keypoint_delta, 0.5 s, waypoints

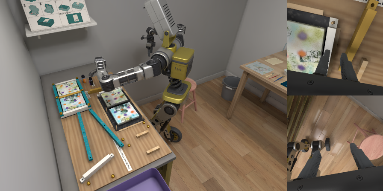R 55 810 1610, 0 100 0, 30 0 95, 66. L -311 859 1168, 3 100 -5, -44 5 89, 25. Base. Camera 944, -1 63 77, 100 1 0

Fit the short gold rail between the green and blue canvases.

R500500500 L407502502490499525494503493
